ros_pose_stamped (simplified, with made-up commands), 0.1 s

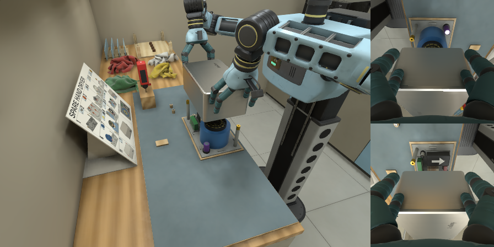R 390 -178 1123, 1 28 -96, -100 1 -1, 96, tips 19 -56 131, 19 56 131, -19 56 131, -19 -56 131. L 391 130 1120, -1 -29 -96, 100 -1 0, 95, tips 18 56 132, 19 -56 131, -19 -56 132, -19 56 131. Base. Camera 656 580 1440, -20 -76 -62, -96 28 -3
right_pose: {position: {x: 0.3898, y: -0.1785, z: 1.1226}, orientation: {x: -0.697, y: 0.702, z: 0.099, w: 0.103}}
right_gripper: {position: 0.0958}
right_thumb: {thumb_x: 0.0186, thumb_y: -0.0561, thumb_z: 0.1311}
right_index: {index_x: 0.0186, index_y: 0.0560, index_z: 0.1310}
right_middle: {middle_x: -0.0186, middle_y: 0.0560, middle_z: 0.1310}
right_ring: {ring_x: -0.0186, ring_y: -0.0563, ring_z: 0.1311}
left_pose: {position: {x: 0.3914, y: 0.1301, z: 1.1203}, orientation: {x: 0.703, y: 0.696, z: -0.105, w: 0.102}}
left_gripper: {position: 0.0954}
left_thumb: {thumb_x: 0.0182, thumb_y: 0.0556, thumb_z: 0.1315}
left_index: {index_x: 0.0186, index_y: -0.0561, index_z: 0.1309}
left_middle: {middle_x: -0.0186, middle_y: -0.0563, middle_z: 0.1319}
left_ring: {ring_x: -0.0186, ring_y: 0.0563, ring_z: 0.1311}
base: {forward: 0.0000, left: 0.0000, turn_left: 0.000}

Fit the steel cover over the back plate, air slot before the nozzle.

right_pose: {position: {x: 0.3884, y: -0.1723, z: 1.0941}, orientation: {x: -0.696, y: 0.702, z: 0.104, w: 0.106}}
right_gripper: {position: 0.0962}
right_thumb: {thumb_x: 0.0186, thumb_y: -0.0562, thumb_z: 0.1311}
right_index: {index_x: 0.0186, index_y: 0.0560, index_z: 0.1312}
right_middle: {middle_x: -0.0186, middle_y: 0.0568, middle_z: 0.1310}
right_ring: {ring_x: -0.0186, ring_y: -0.0556, ring_z: 0.1313}
left_pose: {position: {x: 0.3901, y: 0.1250, z: 1.0929}, orientation: {x: 0.702, y: 0.696, z: -0.107, w: 0.108}}
left_gripper: {position: 0.0956}
left_thumb: {thumb_x: 0.0182, thumb_y: 0.0558, thumb_z: 0.1315}
left_middle: {middle_x: -0.0186, middle_y: -0.0522, middle_z: 0.1325}
left_ring: {ring_x: -0.0186, ring_y: 0.0535, ring_z: 0.1317}
